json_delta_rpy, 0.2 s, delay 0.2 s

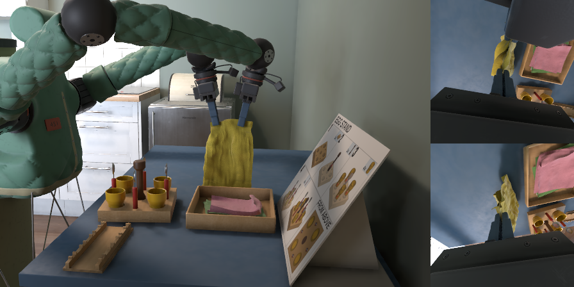R 809 -60 212, -22 -2 -98, 12 -99 0, 3. L 730 -69 212, 22 3 -97, 12 -99 -1, 2. Base. Camera 994 -1276 419, -21 95 -22, 98 22 2

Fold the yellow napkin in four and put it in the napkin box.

{"right": {"position": {"x": -1.5, "y": 12.1, "z": -11.9}, "grip": 0.05}, "left": {"position": {"x": -2.3, "y": 13.0, "z": -11.6}, "grip": 0.00}}
